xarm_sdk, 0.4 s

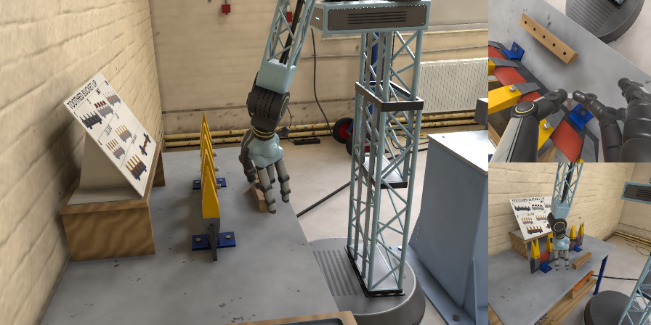R 387 379 151, 13 -39 -91, -59 71 -38, 8, tips 0 -16 175, 30 95 176, 0 15 177, -30 107 171. Camera 425 1503 660, -1 -93 -37, -100 2 -4
arm.set_servo_cartesian([387.3, 379.4, 150.7, -157.2, -7.8, -144.0])
arm.set_gripper_position(42)
arm.move_thumb(0.0, -15.9, 175.4)
arm.move_index(30.3, 95.4, 175.6)
arm.move_middle(0.0, 15.0, 177.5)
arm.move_ring(-30.3, 106.8, 171.0)

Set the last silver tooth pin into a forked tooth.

arm.set_servo_cartesian([390.8, 424.2, 159.1, -165.8, 6.4, -152.3])
arm.set_gripper_position(0)
arm.move_thumb(0.0, 1.7, 167.5)
arm.move_index(30.3, 95.4, 175.5)
arm.move_middle(0.0, -12.7, 163.6)
arm.move_ring(-30.3, 107.3, 170.7)
